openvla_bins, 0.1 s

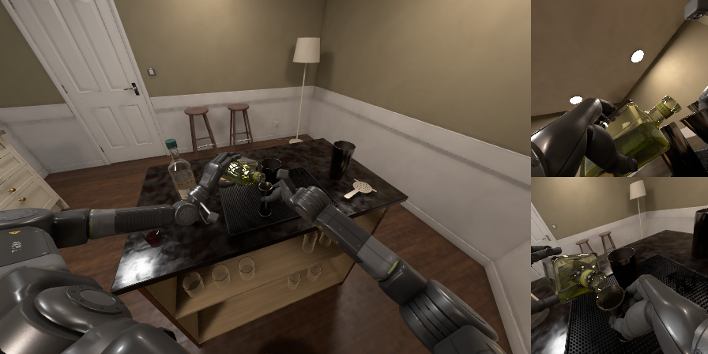R 1 69 643, -73 36 59, 33 -57 76, 6, tips 16 31 124, 16 59 125, 6 45 63, -10 43 56, -22 42 51. L -110 -26 648, 57 -22 79, -12 93 34, 83, tips 16 2 124, 20 -98 126, 3 -93 126, -13 -94 122, -29 -95 107. Camera 538, 0 -80 -60

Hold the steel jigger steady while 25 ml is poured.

128 128 128 128 128 128 0 128 128 128 128 128 128 128 128 128 128 128 128 128 128 128 128 127 128 128 127 129 180 128 128 128 128 128 128 128 128 128 128 128 128 128 128 128
